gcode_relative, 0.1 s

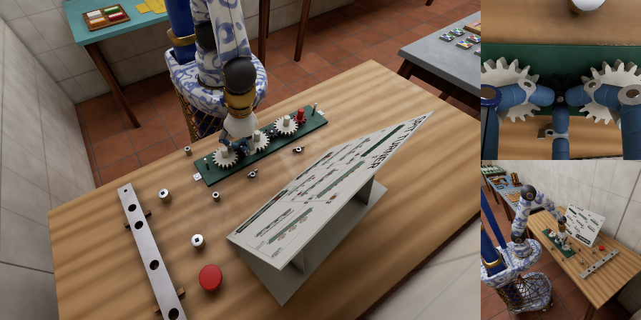R 395 -97 877, -1 -1 -100, 48 87 -2, 14, tips 0 -16 132, 13 7 132, -13 7 132. Base. Camera 771 -299 1423, -51 26 -82, 52 86 -5

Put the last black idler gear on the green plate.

G91 G1 X0.0 Y0.0 Z0.0 A0.0 B0.0 C0.0 S0.0
